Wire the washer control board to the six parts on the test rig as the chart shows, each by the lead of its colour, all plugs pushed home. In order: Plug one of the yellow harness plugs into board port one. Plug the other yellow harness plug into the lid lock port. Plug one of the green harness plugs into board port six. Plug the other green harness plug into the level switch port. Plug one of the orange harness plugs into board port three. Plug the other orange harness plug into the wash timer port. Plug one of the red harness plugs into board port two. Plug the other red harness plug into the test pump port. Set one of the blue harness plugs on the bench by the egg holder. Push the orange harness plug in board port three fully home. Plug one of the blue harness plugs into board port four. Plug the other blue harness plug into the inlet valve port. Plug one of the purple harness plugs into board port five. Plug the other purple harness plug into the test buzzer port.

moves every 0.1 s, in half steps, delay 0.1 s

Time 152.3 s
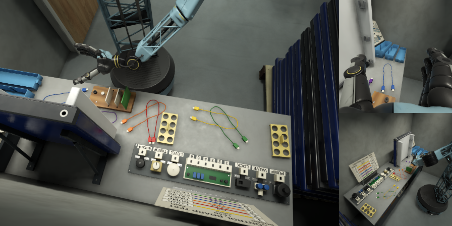C570 R385712392400507496495493600152t500408676i530590678m500590678r470590678e532634439

hold
B500500502
B500500508
B500500517
B500500527
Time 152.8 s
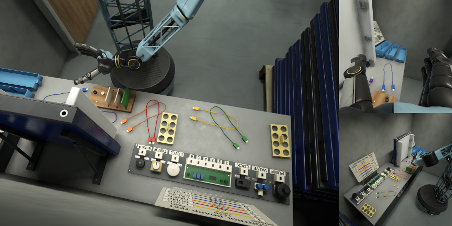C570 R386712392400507494494493600152t500408676i530590678m500590678r470590678e532634440

R502500500 B500500536
B500500544
R502500500 B500500551
B500500558
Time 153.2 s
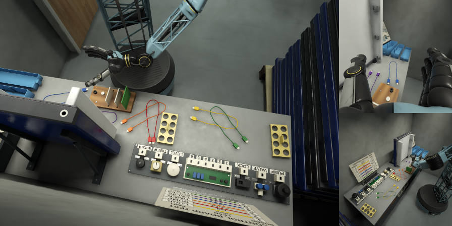C570 R400712389402507484483493598152t500408676i530590678m500590678r470590678e539634450

B500500565
B500500571
R502500500 B500500575
B500500579
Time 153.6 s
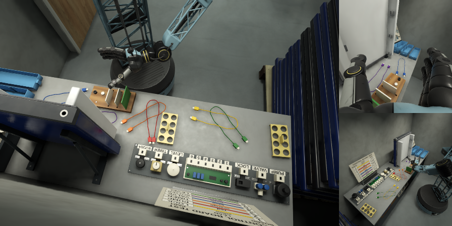C570 R425712387406507466466493594152t500408676i530590678m500590678r470590678e550634472

B500500582
B500500584
B500500584
B500500584
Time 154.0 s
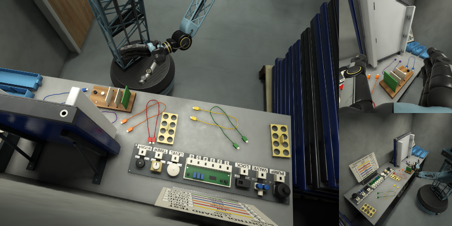C570 R456712391416507446445493584152t500408676i530590678m500590678r470590678e558634501

B500500583
B500500582
B500500578
B500500574
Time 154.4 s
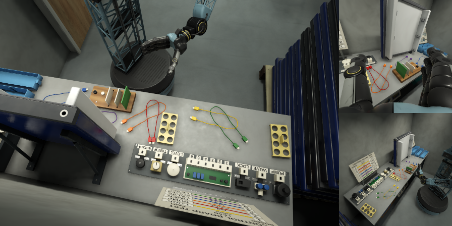C570 R485712402431507428428493569152t500408676i530590678m500590678r470590678e559634533

B500500569
B500500563
B500500556
R498500498 B500500549
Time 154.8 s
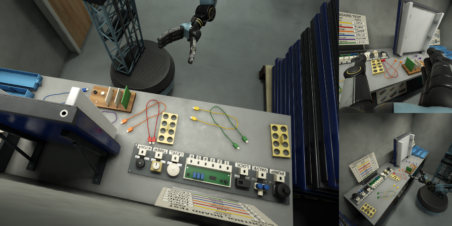C570 R506712415445507417416493554152t500408676i530590678m500590678r470590678e554634559

B500500542
B500500533
B500500524
R498500498 B500500515
